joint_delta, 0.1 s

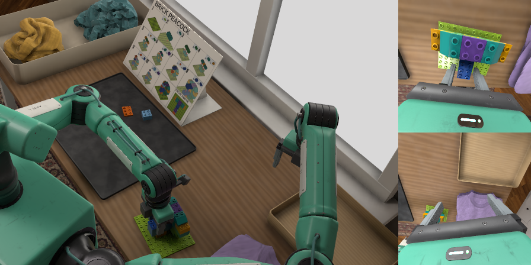R joints 104 57 -88 85 -83 105 -150, 623 -417 279, -1 0 -100, 0 -100 0, 110. L joints 77 -2 -89 104 78 -94 81, 379 -147 61, 0 1 -100, -42 -91 -1, 43. Torso joints 528. Camera -204 -578 1225, 60 34 -73, 58 -81 10

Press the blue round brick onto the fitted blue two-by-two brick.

L506499508503508493502500
